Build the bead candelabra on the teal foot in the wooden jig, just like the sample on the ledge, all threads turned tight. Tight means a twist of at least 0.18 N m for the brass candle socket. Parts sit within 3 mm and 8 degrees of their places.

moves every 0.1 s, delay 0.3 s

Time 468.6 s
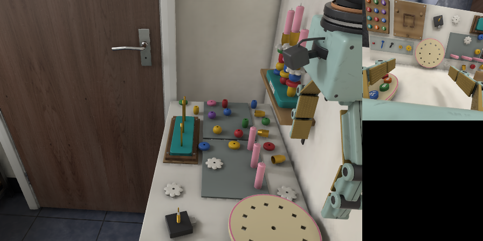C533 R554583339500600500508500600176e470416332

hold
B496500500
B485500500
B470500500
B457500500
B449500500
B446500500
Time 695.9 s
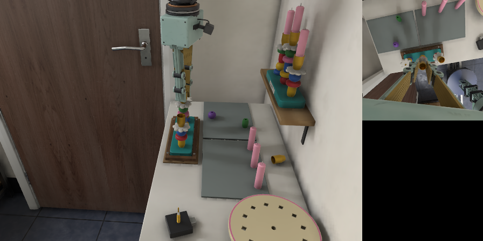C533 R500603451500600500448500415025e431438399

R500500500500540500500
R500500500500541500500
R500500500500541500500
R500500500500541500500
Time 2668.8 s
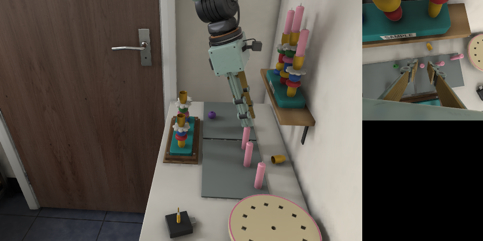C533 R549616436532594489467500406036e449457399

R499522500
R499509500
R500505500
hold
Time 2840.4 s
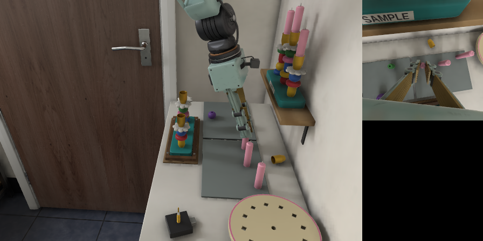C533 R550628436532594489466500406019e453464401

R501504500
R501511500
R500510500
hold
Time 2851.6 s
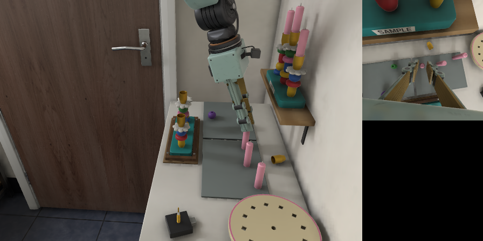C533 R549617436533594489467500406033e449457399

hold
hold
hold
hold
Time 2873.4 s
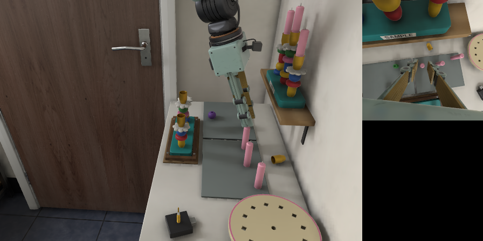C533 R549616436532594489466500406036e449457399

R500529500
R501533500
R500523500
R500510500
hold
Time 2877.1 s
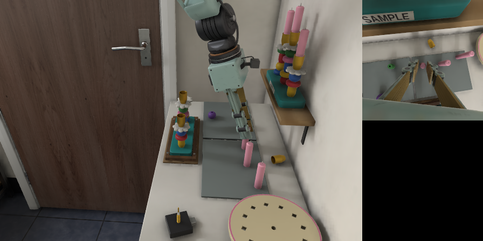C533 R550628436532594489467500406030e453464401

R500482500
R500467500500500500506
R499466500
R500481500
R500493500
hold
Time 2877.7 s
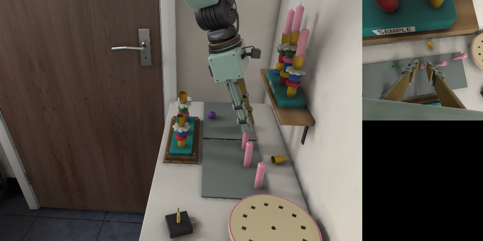C533 R550617436533594489467501406032e449457399

hold
R500501500
hold
hold
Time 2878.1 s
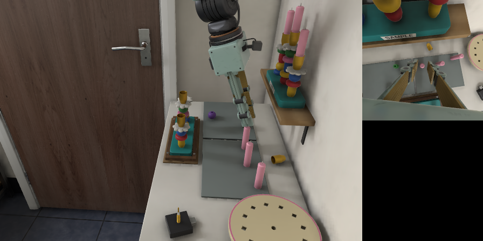C533 R549616436532594489467500406036e449456399

R500515500
R500530500
R501533500
R500523500
R500509500
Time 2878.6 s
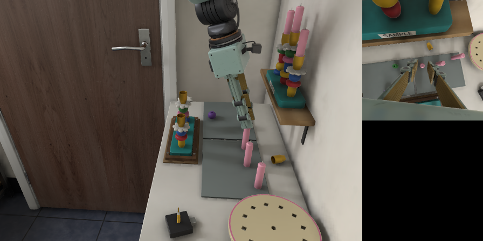C533 R550624436532594488466500406036e451460400

R500504500
hold
R499500500500500500478
hold
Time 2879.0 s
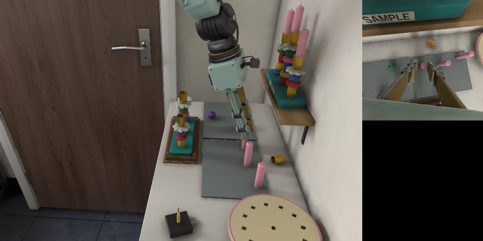C533 R550628436532594488467500406036e453464401

R500500500
hold
hold
hold
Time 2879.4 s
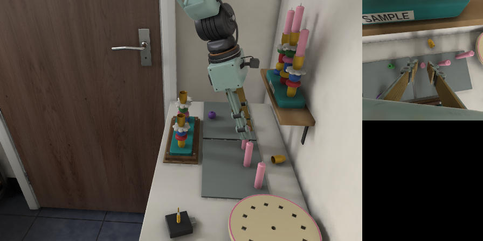C533 R550628436532594488467500406024e453464401

hold
R500500500500500500493
R500500500500500500504
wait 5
R500491500
R500484500
R499490500
R500504500
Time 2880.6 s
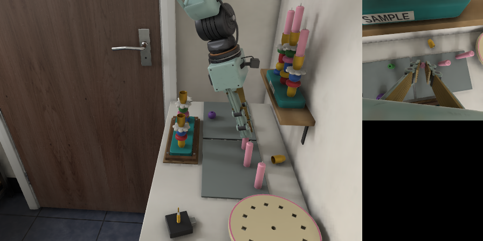C533 R550628436532594488467500406018e452463401

R501512500
R500510500
R500506500
hold
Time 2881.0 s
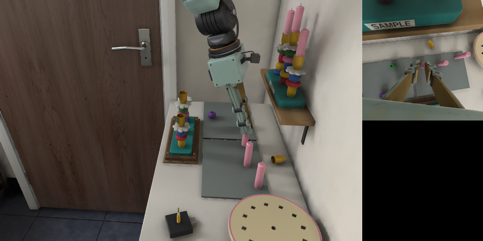C533 R549626436532594488466500406018e452463401

hold
hold
R500501500500500500511
hold
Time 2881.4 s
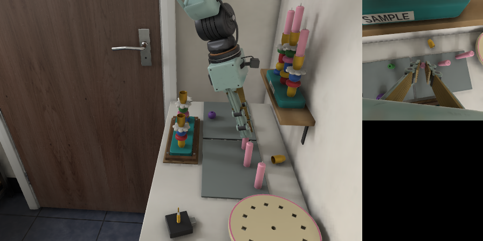C533 R550628436532594489467500406018e453464401

R500500500
hold
hold
hold
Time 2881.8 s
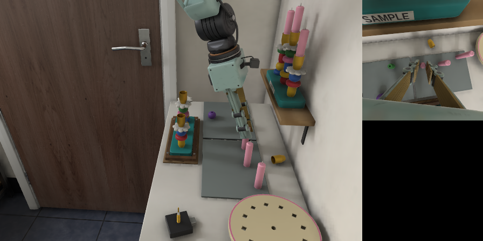C533 R550628436532594489467500406030e453464401

hold
hold
hold
hold
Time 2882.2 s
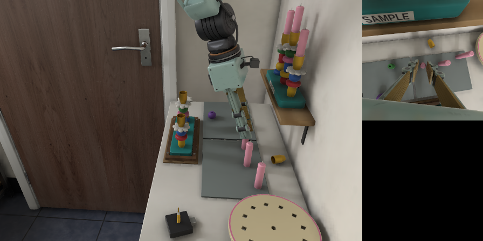C533 R550628436532594489467500406030e453464401

hold
R500483500
R500468500500500500506
R499467500
R500481500
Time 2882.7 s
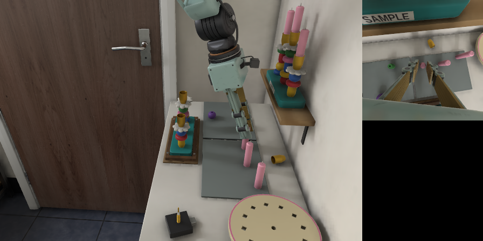C533 R549628436532594488467500406030e452462401

R500493500
R500496500
hold
hold
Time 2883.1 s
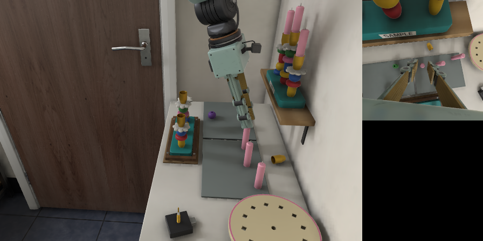C533 R549616436532594489467500406036e449456399

hold
hold
R500515500
R500530500
R501533500
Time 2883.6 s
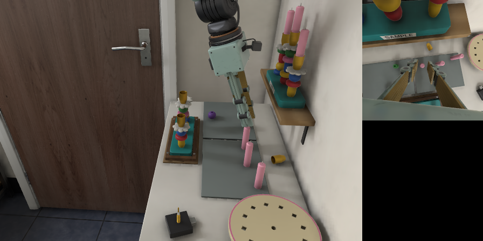C533 R549616436532594489467500406036e449456399

R500523500
R500510500
hold
hold
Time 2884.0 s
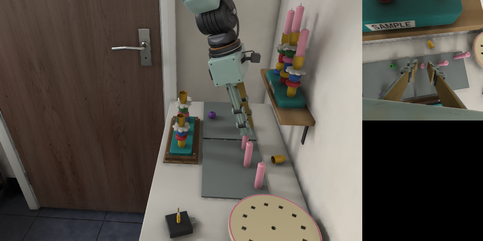C533 R550627436532594488466500406036e453464401

R500499500500500500478
hold
hold
hold
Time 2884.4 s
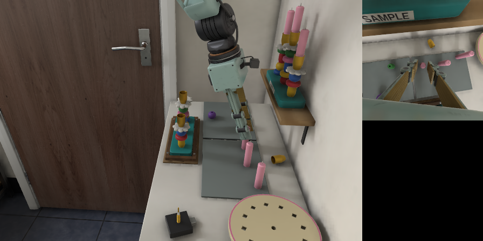C533 R550628436532594488467500406036e453464401

hold
hold
hold
hold
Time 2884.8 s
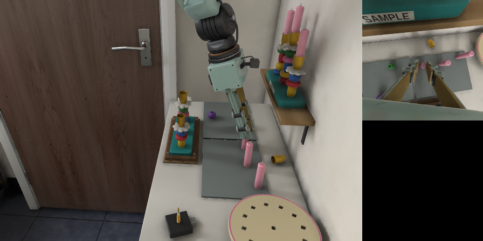C533 R550628436532594488467500406019e453464401

R500500500500500500493
R500500500500500500504
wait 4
R500491500
R500484500
R499490500
R500504500
R501512500
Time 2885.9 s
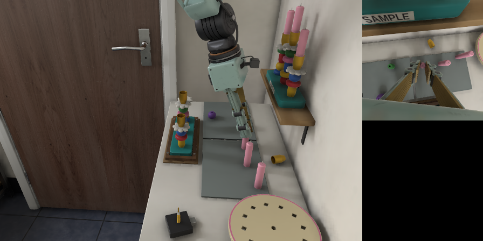C533 R550626436533594488467500406018e452462401

R501510500
R500506500
hold
hold
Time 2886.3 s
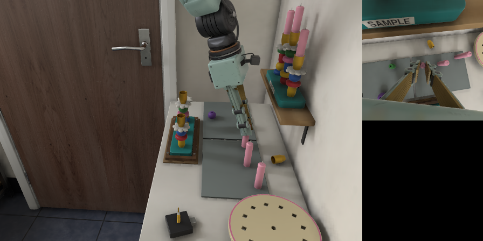C533 R550627436532594488466500406018e453464401

hold
R500501500500500500511
hold
hold
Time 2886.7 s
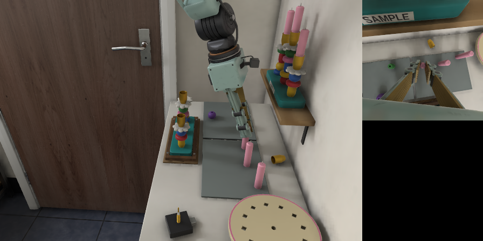C533 R550628436532594488467500406018e453464401

hold
hold
hold
hold
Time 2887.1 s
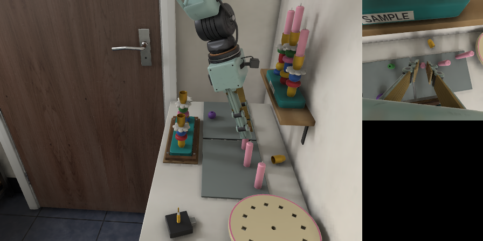C533 R550628436532594488467500406030e453464401

hold
hold
hold
hold
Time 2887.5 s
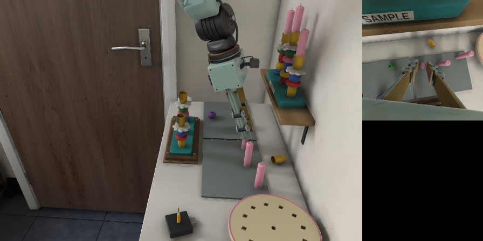C533 R550628436532594488467500406030e453464401

R500483500
R500467500500500500506
R499466500
R500481500500500501500
R500494500
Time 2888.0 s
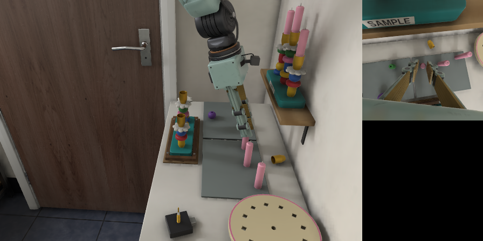C533 R549621436533594489467500406030e450460400

hold
R501499501
R501500500
hold
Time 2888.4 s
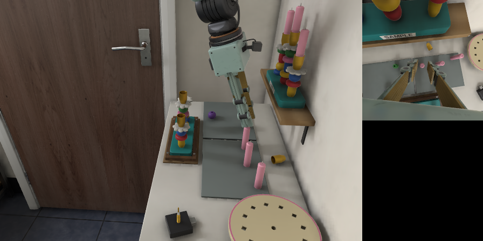C533 R549616436532594489467500406036e449456399

hold
R500515500
R500530500
R501533500
R500523499
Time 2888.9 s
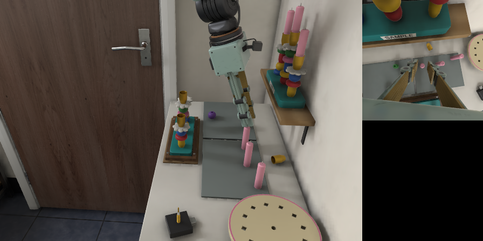C533 R549617436532594489467500406036e450458399

R499510500
hold
hold
R500499500500500500478
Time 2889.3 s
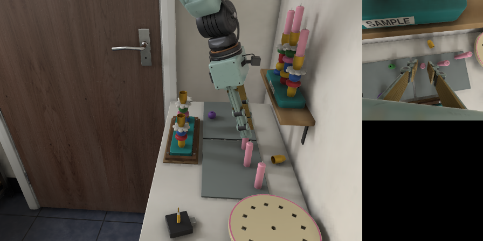C533 R550628436532594488467500406036e453464401

hold
hold
hold
hold
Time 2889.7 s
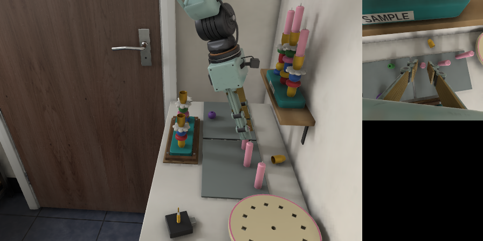C533 R550628436532594488467500406023e453464401

hold
R500500500500500500493
R500500500500500500504
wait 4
R500491500
R500484500
R499490500
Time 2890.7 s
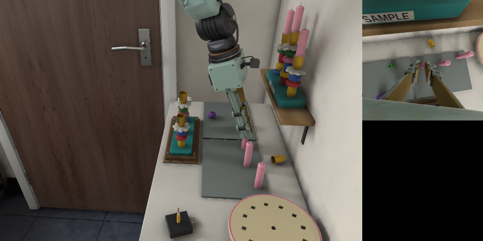C533 R550628436532594488467500406018e453464401

R501504500
R501512500
R500510500
R500506501
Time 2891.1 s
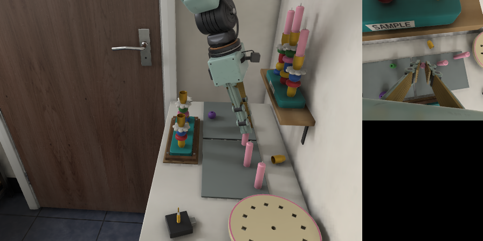C533 R549625436532594488467500406018e452462401

hold
hold
hold
R500500500500500500511
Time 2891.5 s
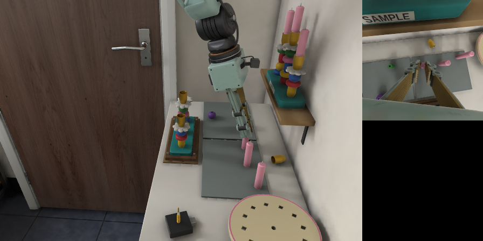C533 R550628436532594488467500406018e453464401

hold
hold
hold
hold
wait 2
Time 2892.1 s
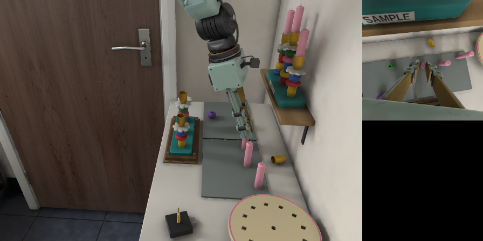C533 R550628436532594488467500406030e453464401

hold
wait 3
R500483500
R500468499500500500506
R499467499
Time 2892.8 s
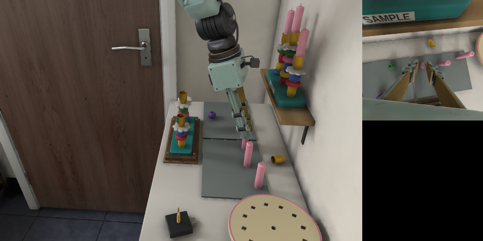C533 R550628436532594488467500406030e453464401

R500481500
R500493500
hold
hold
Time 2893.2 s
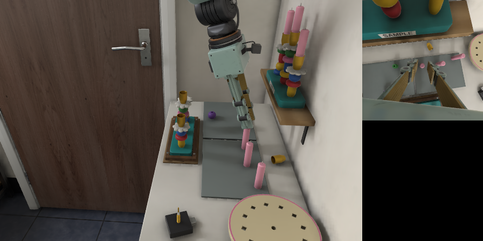C533 R549616436532594489467500406036e449457399

hold
hold
hold
R500516500
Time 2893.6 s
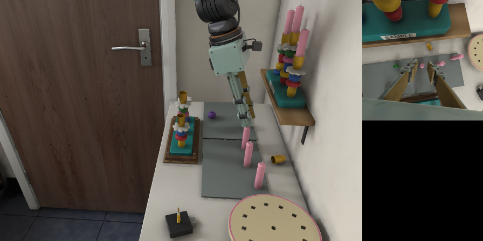C533 R549616436532594488467500406036e449457399

R500530500
R501533501
R500522500
R500510500
hold
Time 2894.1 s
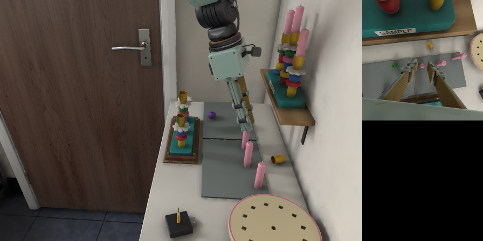C533 R550626436532594488466499406036e452463401

hold
R499499500500500500478
hold
R500500500
